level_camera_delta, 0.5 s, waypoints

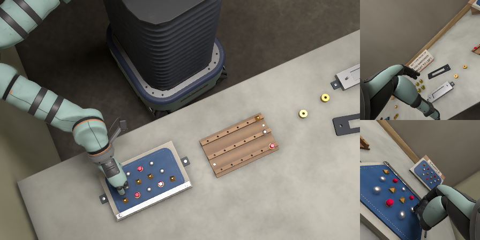R -147 1224 136, 10 97 -22, 41 -24 -88, 0, tips 18 37 67, 15 39 104, 5 37 63. L 424 971 520, 0 100 0, -54 0 84, 81, tips 13 10 103, 18 -89 104, 3 -90 105. Base. Camera 1265, 0 97 25, 100 0 0

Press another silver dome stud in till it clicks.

R502493533500500500500t500500500i500499500m500500500 L499499503 B500500500
